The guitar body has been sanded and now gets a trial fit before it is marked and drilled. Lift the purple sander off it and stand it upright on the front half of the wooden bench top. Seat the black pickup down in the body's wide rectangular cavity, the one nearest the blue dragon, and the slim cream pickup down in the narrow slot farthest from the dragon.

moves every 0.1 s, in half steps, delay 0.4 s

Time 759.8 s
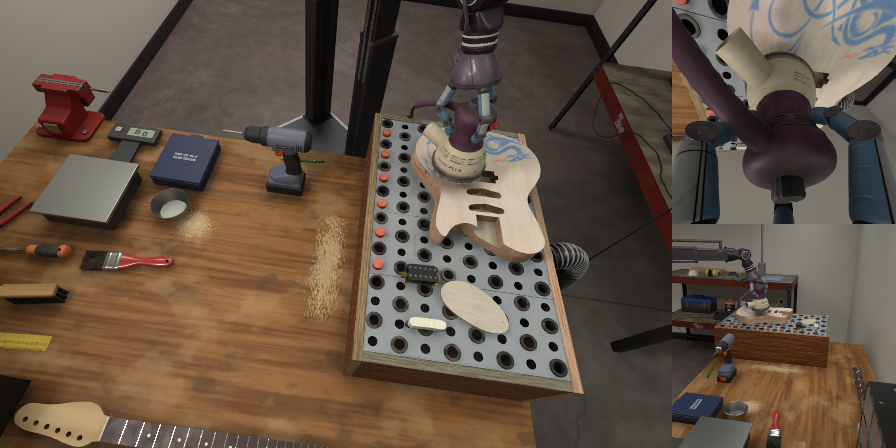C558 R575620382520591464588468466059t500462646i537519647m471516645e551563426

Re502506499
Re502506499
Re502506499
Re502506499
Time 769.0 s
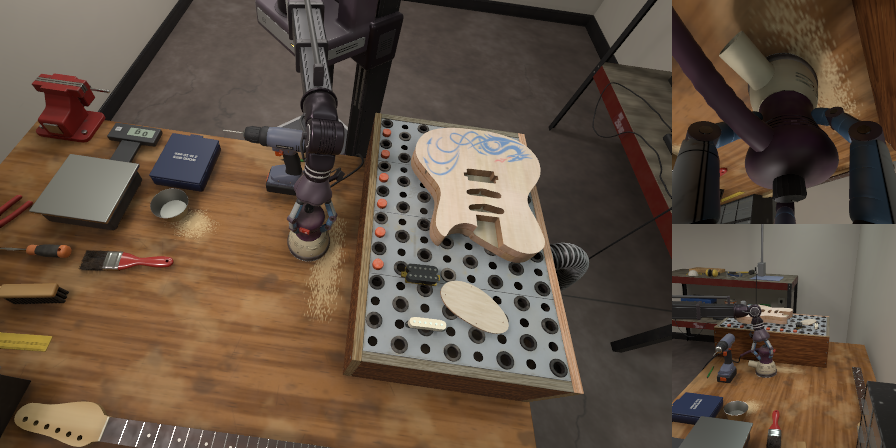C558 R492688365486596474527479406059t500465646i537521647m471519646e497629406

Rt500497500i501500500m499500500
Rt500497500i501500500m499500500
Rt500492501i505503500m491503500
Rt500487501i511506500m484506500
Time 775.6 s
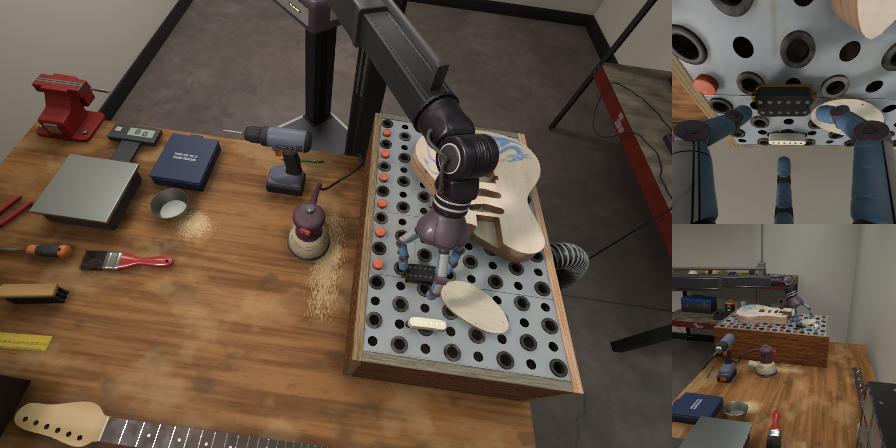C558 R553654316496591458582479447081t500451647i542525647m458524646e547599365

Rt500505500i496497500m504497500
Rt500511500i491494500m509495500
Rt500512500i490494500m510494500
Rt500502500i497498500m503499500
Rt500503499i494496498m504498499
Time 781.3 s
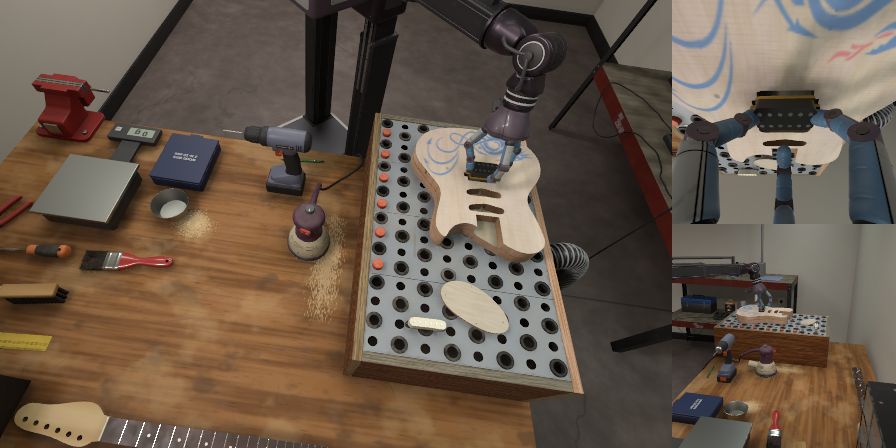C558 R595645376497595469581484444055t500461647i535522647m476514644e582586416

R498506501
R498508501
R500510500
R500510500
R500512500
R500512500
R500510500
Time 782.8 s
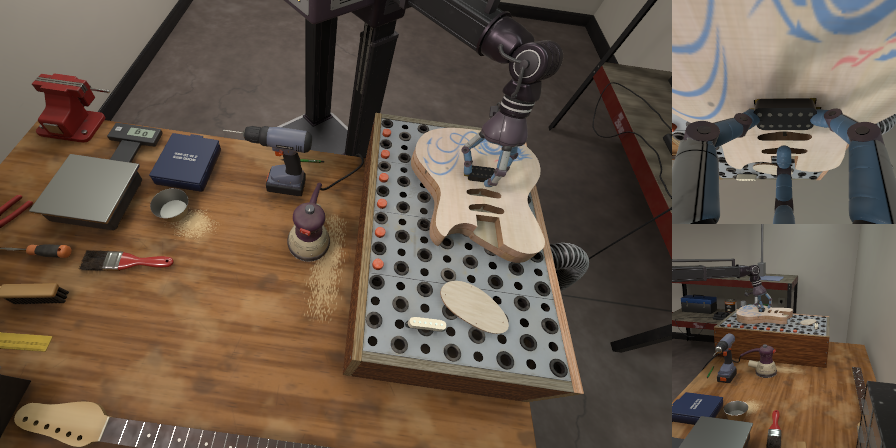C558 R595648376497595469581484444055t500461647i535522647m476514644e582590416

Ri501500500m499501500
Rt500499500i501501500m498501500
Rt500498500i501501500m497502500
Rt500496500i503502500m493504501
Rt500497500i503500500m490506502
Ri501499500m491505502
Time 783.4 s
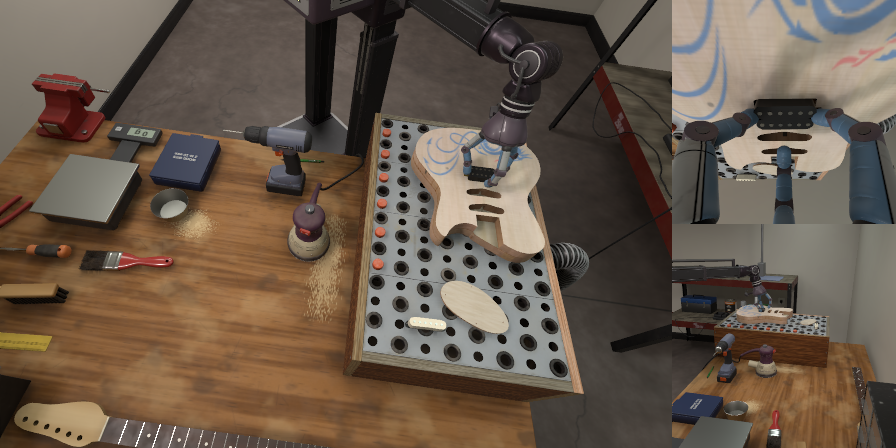C558 R595649376497595469581484444058t500460647i536523647m475514644e582590416

Rm493504502
Rm496502501
hold
Rt500498500
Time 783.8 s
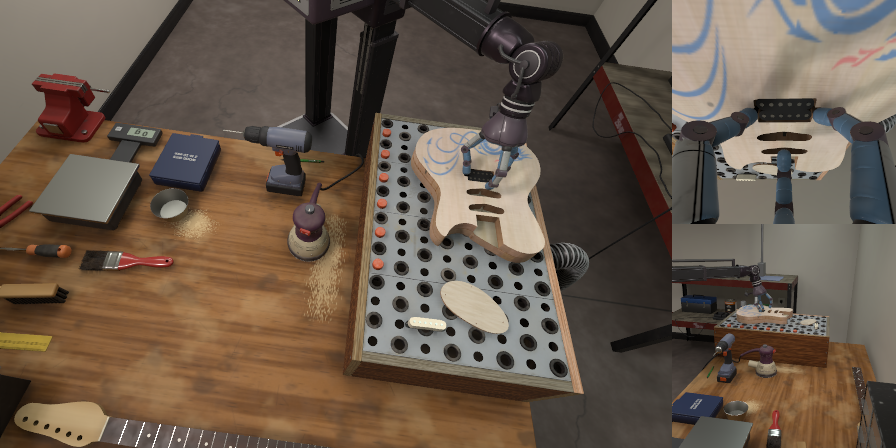C558 R595649376497595469581484444067t500458647i539523647m468519646e582590416

Ri499499500
Rt500497500
hold
R500500503
Rt500497500
R498494501491500502500t500491500i505502500m495503500
R498484501477500503500t500485499i508504499m491505500
R491478485471500502500t500484499
R478478462474500502500t500491500
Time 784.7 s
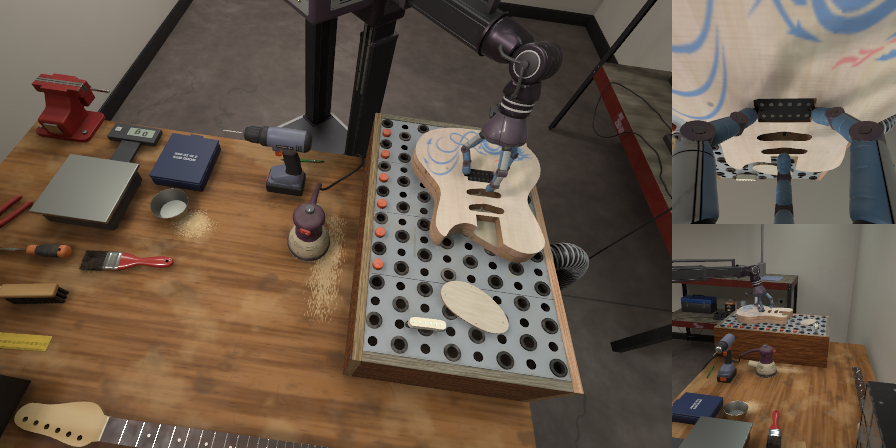C558 R595649376497595469581484444070t500457647i538522647m463522647e582590416

R462484425482502499500t500501501
R449486395487502500500t500505501i501501500
R440488377487502500500
R435488368488500501500
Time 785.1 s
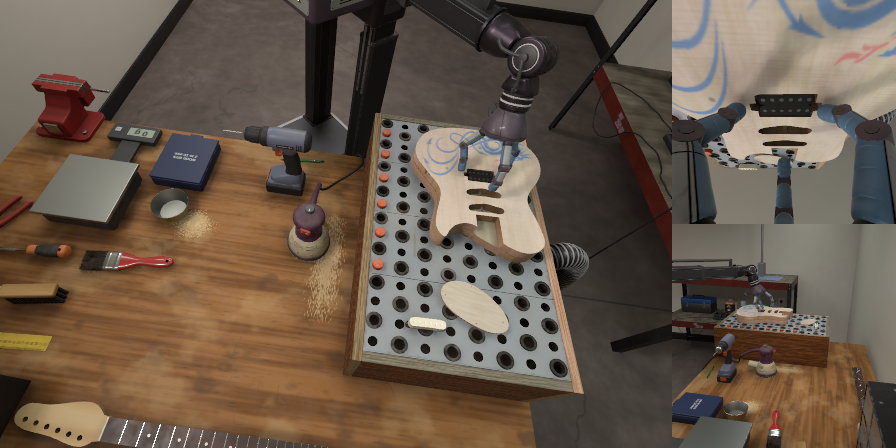C558 R594646374496591458582479446092t500442646i545526646m455526647e581590420

R433488365488500501500
R431490363490500500500
R433490365490500500500
R433490365492500499500
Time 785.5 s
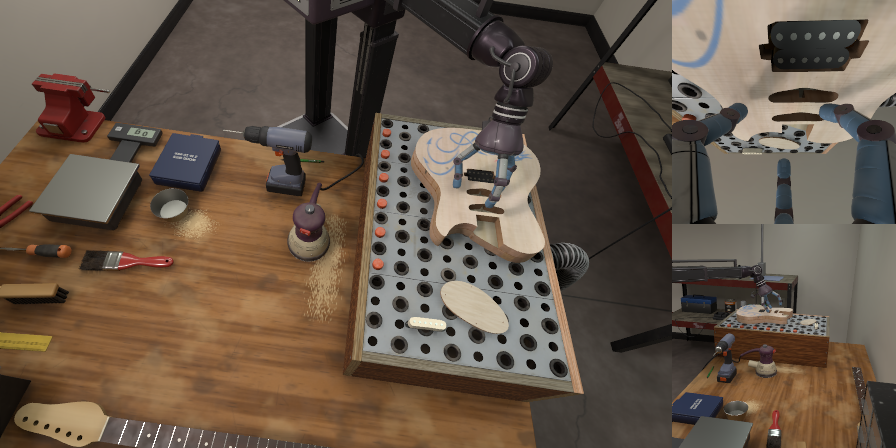C558 R585644357496588452581475447090t500446647i546526646m454526647e575590408

R433492365492502499500
R431492363493502501500
R431494363
R431494363496500501500
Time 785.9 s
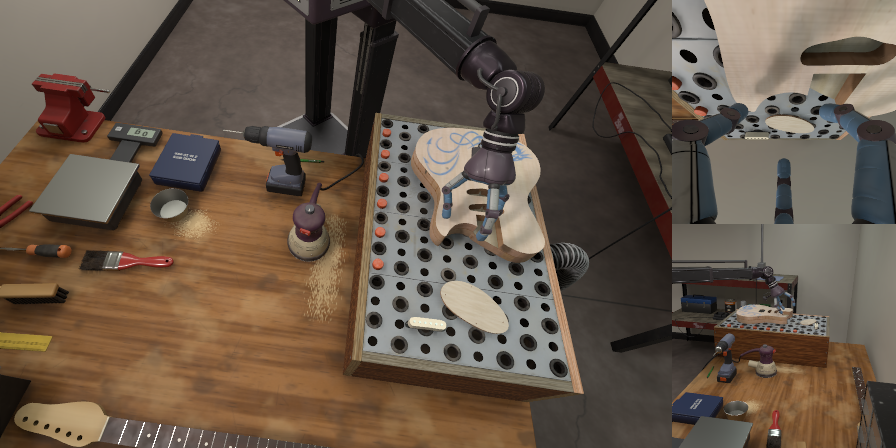C558 R576643338495585448581473448090t500447647i546526646m454526647e568590395

R434494364496500501500
R433496365
R438496376497500500500
R449498395
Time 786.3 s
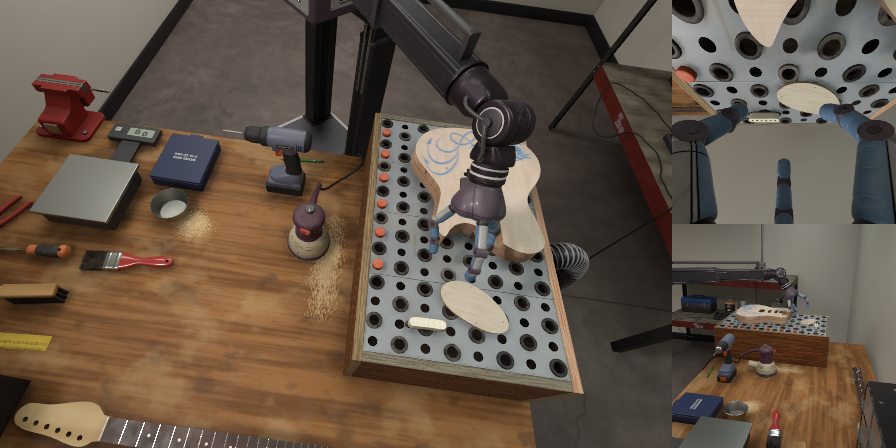C558 R564642315495584445581471449090t500447647i546526646m454526647e557590371

R463498427
hold
R491498485
hold
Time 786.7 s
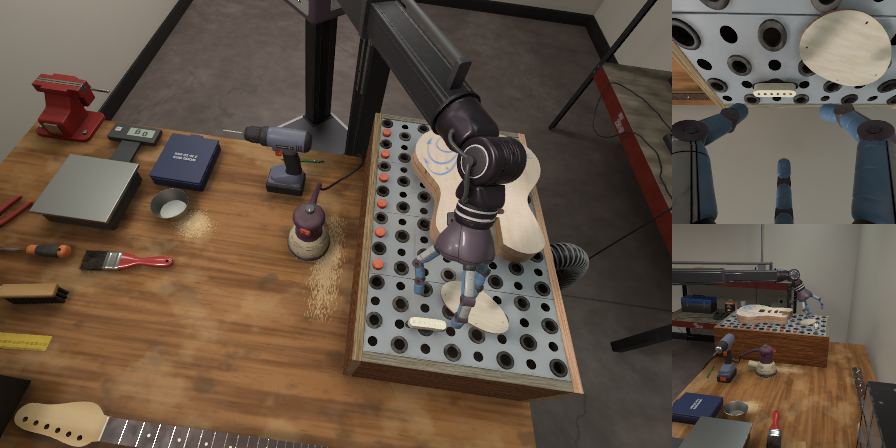C558 R554641295495583444581471449090t500447647i546526646m454526647e549590353

hold
hold
R500502500
R500510500e501512502
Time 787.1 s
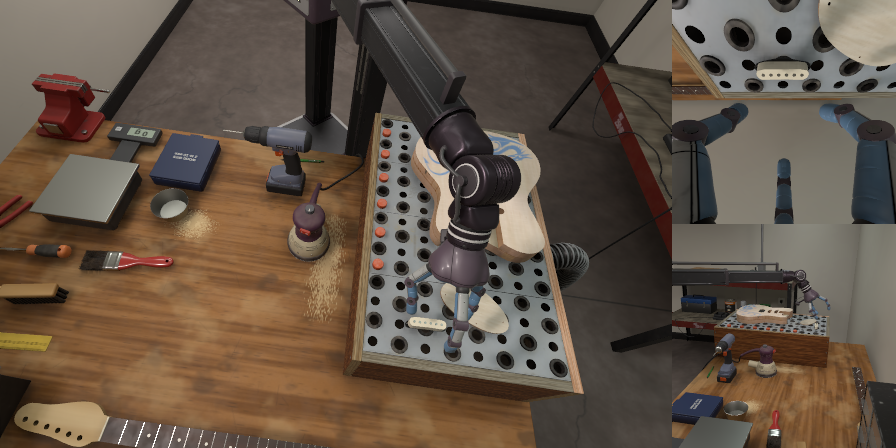C558 R552641290495583444581470449090t500447647i546526646m454526647e547590348

R500528500e501528502
R500548500e502544499
R500564500e500556497
R500572500e499562496
R498568501e500562497
R498558501e501562504
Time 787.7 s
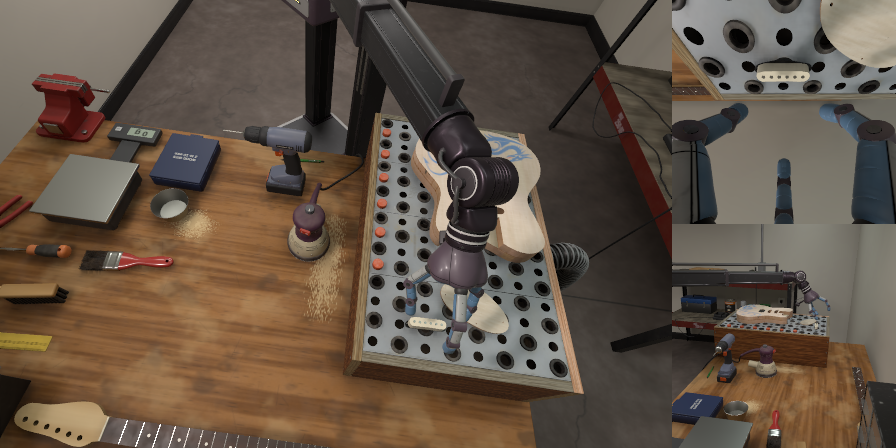C558 R552644290495583444581470449090t500447647i546526646m454526647e547593348

R498540501e499544506
R500520500
hold
hold
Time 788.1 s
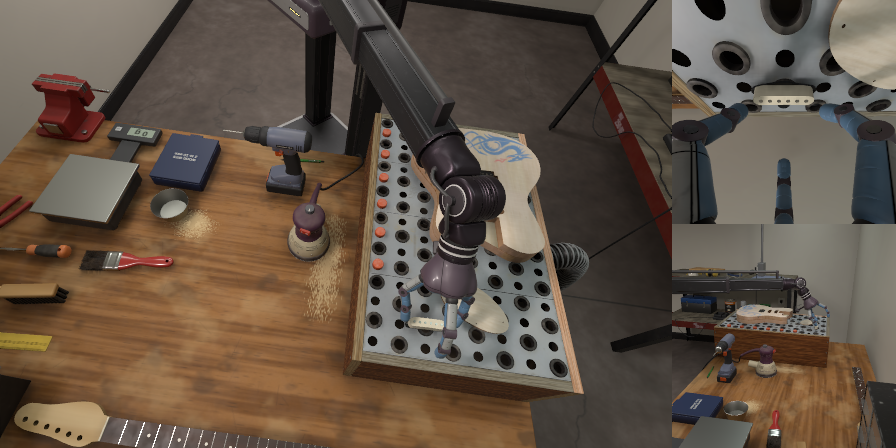C558 R552654290495583444581471449090t500447647i546526646m454526647e547603348

hold
Rt500504500i496498500m504498500
Rt500509500i491495500m509495500
Rt500512500i490494500m510494500
Rt500504500i495497500m505497500
Rt500505499i493494499m506497499
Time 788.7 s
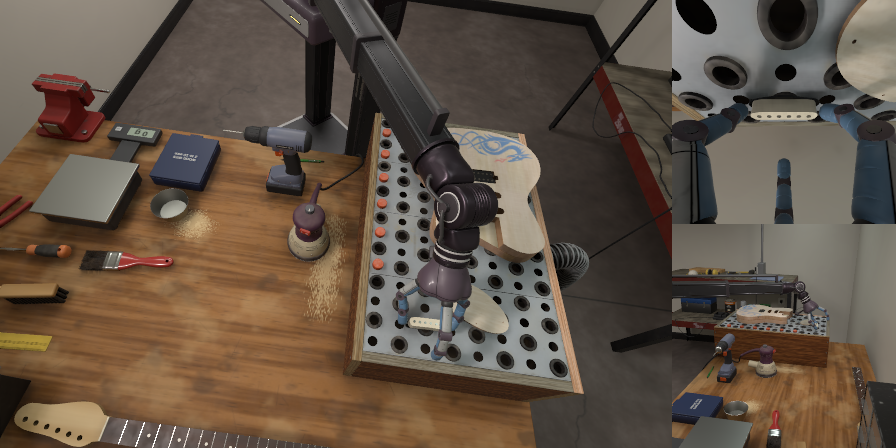C558 R552657290495582444581470449090t500447647i546526646m454526647e547606348

Ri492493499
Rt500509498i490491498m507496498
Rm505497499
Rt500509499
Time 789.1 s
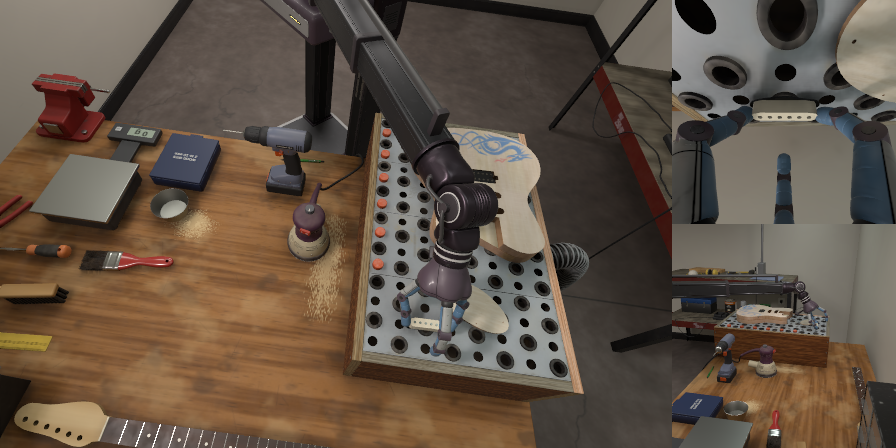C558 R552657290495582444581470449075t500453647i540525647m463521647e547606348

Ri492490498
hold
hold
R500496500
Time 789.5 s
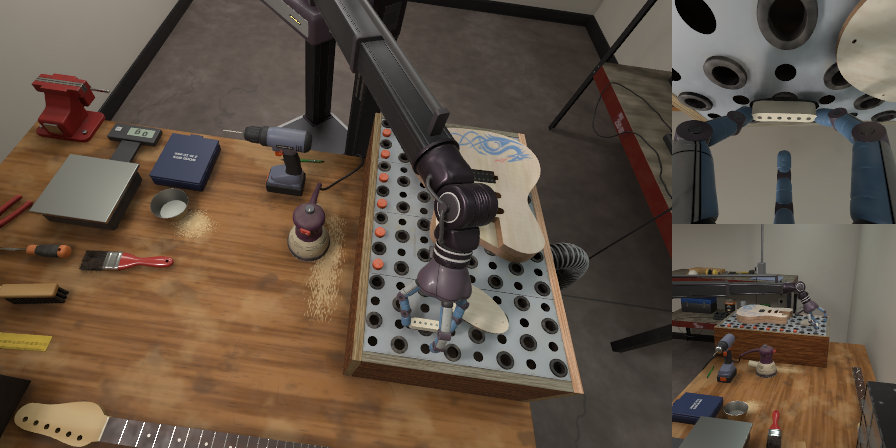C558 R552657290495582444581470449068t500454646i538525646m470518645e547606348

R500484500e500486500
R500466500i493489498e501468502
R498448501e501452504
R498432501e501442507
R498428501e501438507
R500432500e500438503
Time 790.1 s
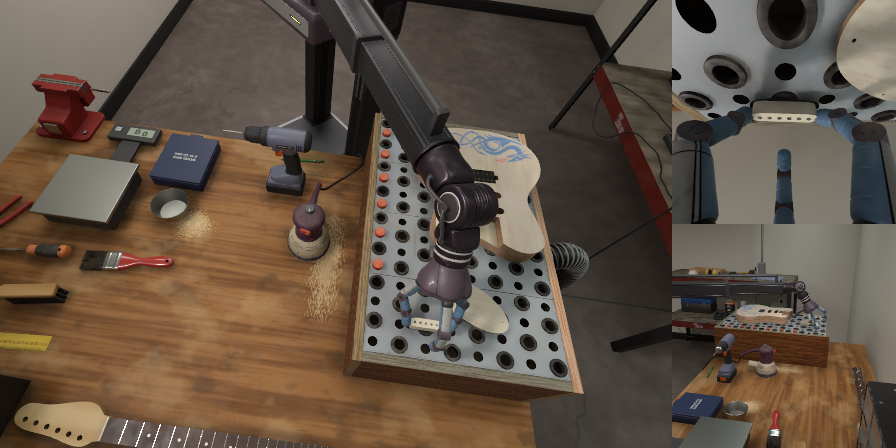C558 R552656290495583444581470449068t500454647i538525646m470517645e547606348

R500446500e502446499
hold
hold
hold
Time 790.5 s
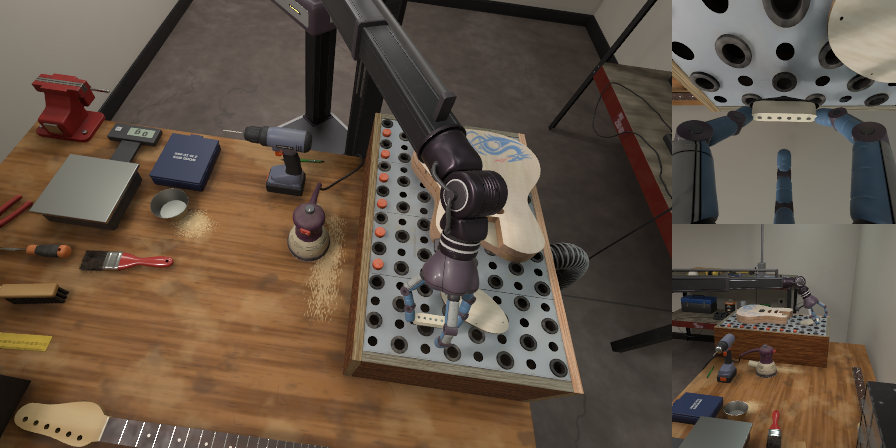C558 R551647290495582443581470450068t500454647i538525646m470517645e547595348

Ri493488498
hold
hold
R513500523
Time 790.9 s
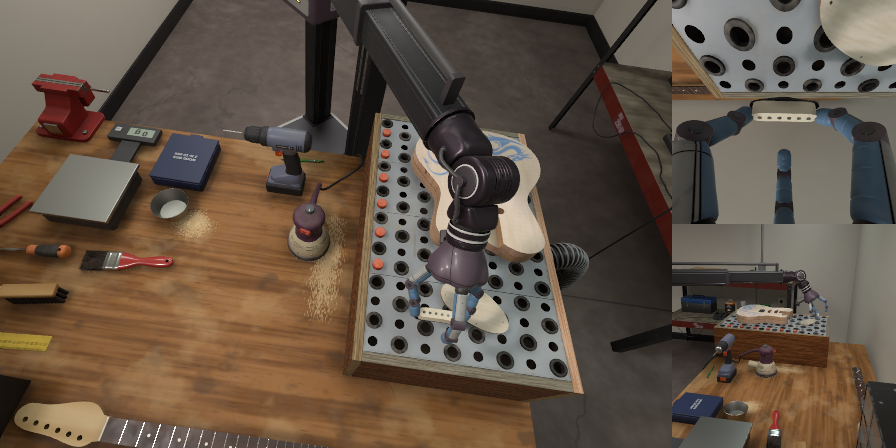C558 R552641290495583444581470449068t500454647i538525646m470517645e547590348

R527500545
R548500574
R561500594501498502500
R568502607
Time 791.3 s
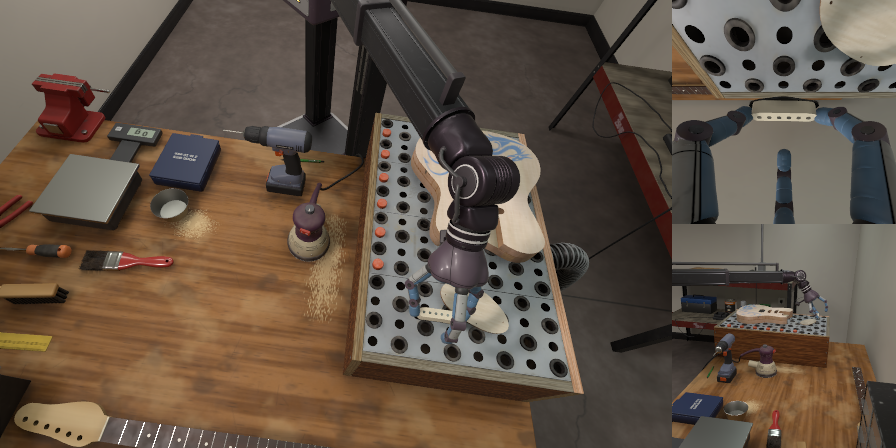C558 R552641290495583444581470449068t500454647i539524646m470517645e547590348

R572502611
R573502613503498500500
R573502613
R574502615
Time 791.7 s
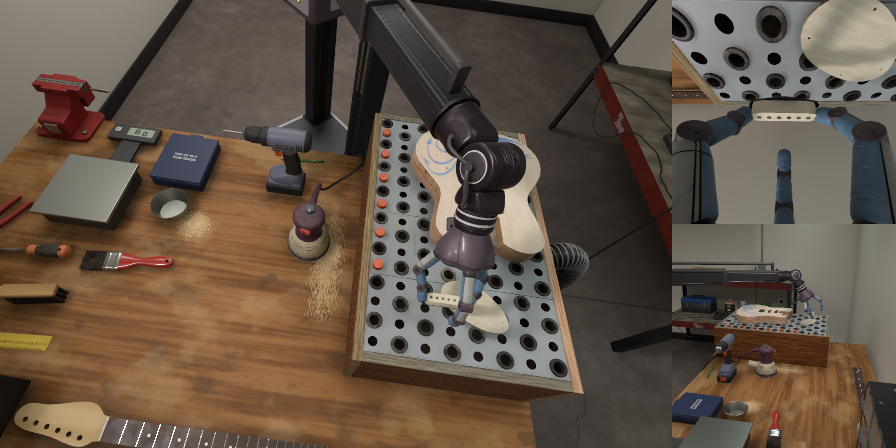C558 R559641300495583444581471450068t500454647i539524646m470517645e554590360

R571502614503500500500
R574502615
R573502613504498502500
R573502613
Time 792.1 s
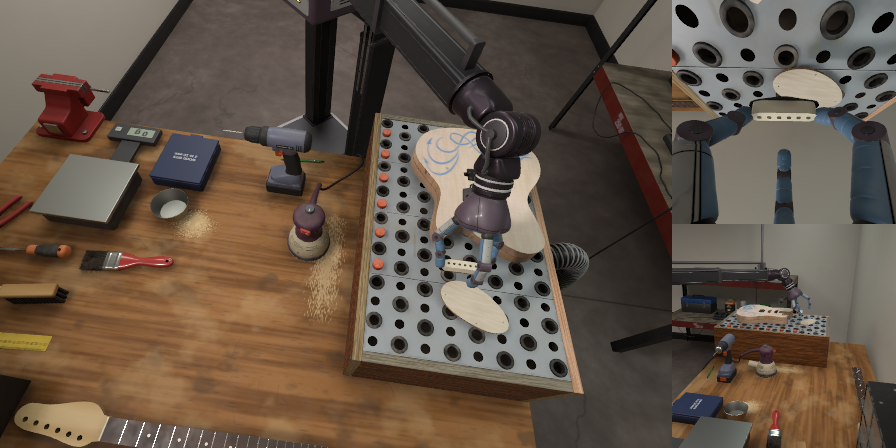C558 R570642318495583445582472450068t500454647i539524646m470517645e564590376

R572502611
R561500597
R549500579
R531500549
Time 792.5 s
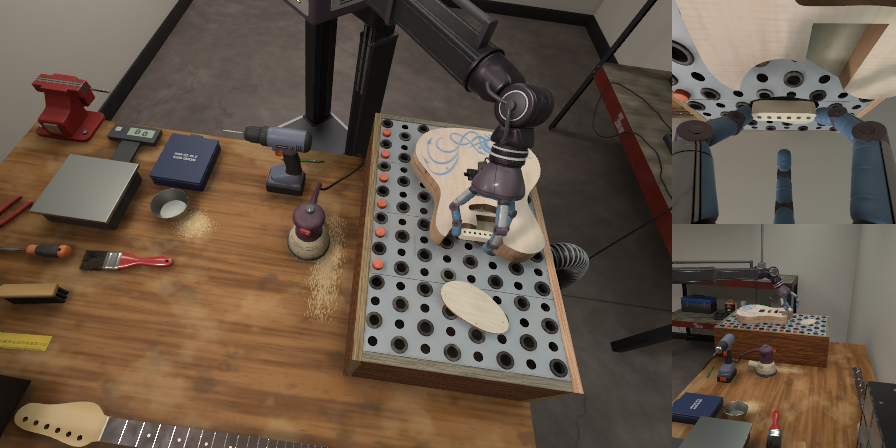C558 R582642335495584446582473450068t500454647i539524646m470517645e574590393

hold
hold
hold
hold
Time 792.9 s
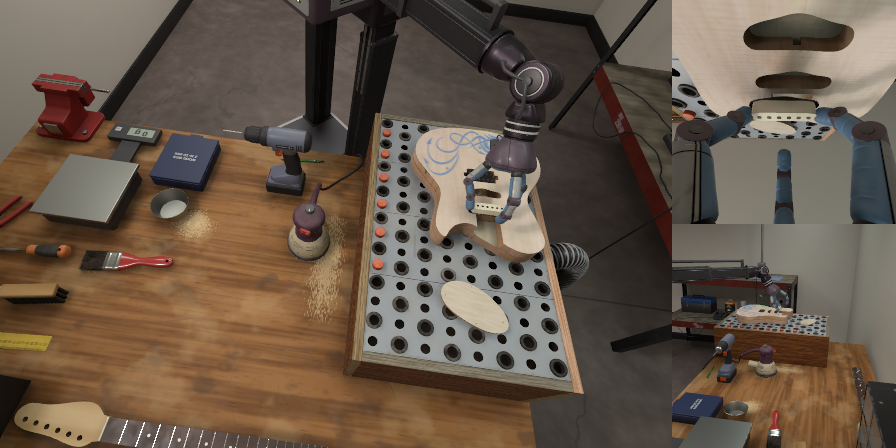C558 R591642350495584446583473450068t500454647i539524646m470517645e581590405

R500500500501498502500
hold
hold
hold
hold
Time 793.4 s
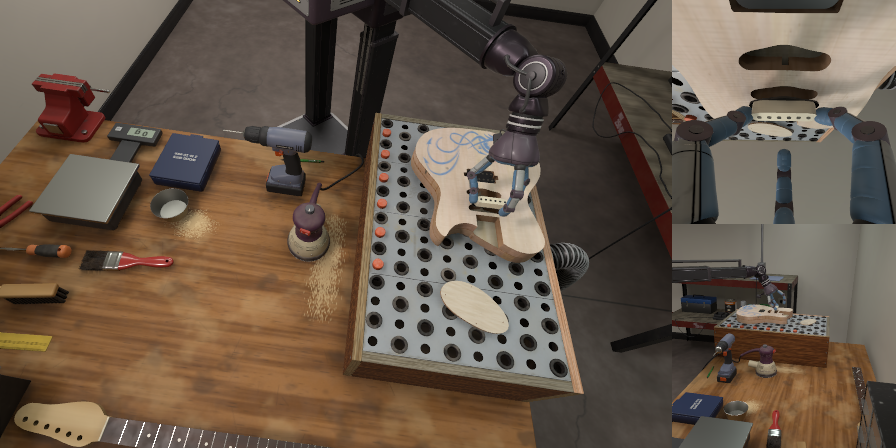C558 R592642352495584446583473450068t500454647i539524646m470517645e582590406

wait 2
R500500500
hold
R500502500
R500506500
R500508500
R500510500
R500510500i493489498
R500512500
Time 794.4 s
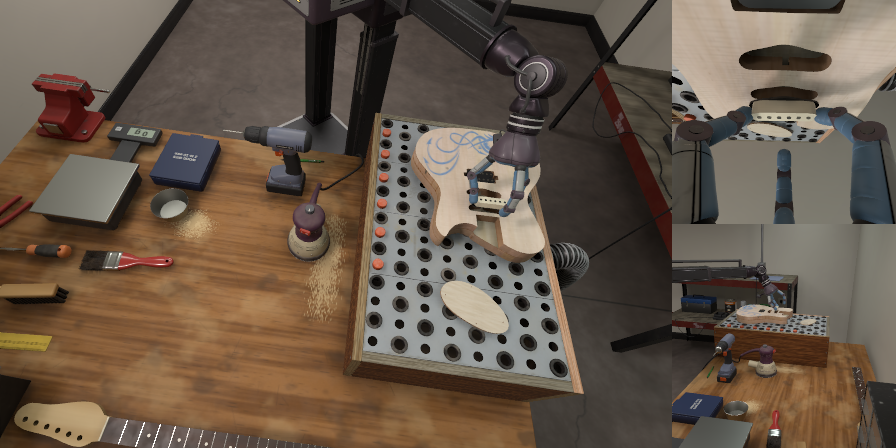C558 R592643352495585447583474451068t500454647i539524646m470517645e582591405

R500512500
R500512500
R500510500
R498510501
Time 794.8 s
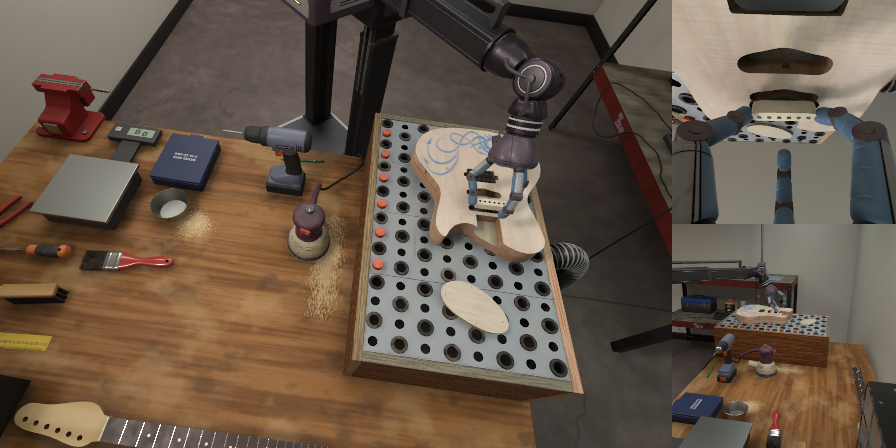C558 R592644352495585447583474451068t500454647i539524646m470517645e582592405

hold
R498506501
hold
hold
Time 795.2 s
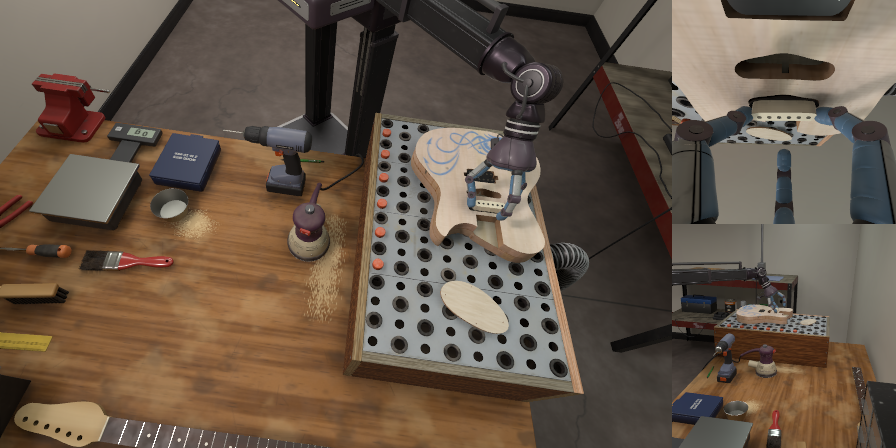C558 R592646352495585447583474451068t500454647i539524646m470517645e582594405

hold
Ri492492499
Rt500504500i497495500
Rt500499500i500499500
